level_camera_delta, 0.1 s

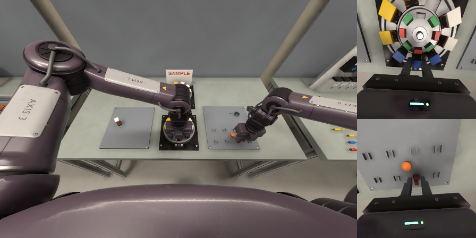R 321 579 268, 0 100 0, 100 0 -1, 23. L 1 562 273, 0 100 1, 100 0 -1, 25. Base. Head 0 55. Camera 610, 0 83 56, 100 0 0

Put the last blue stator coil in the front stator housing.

R500500501500500500477 L500502500500500501510 B500500500 E500500
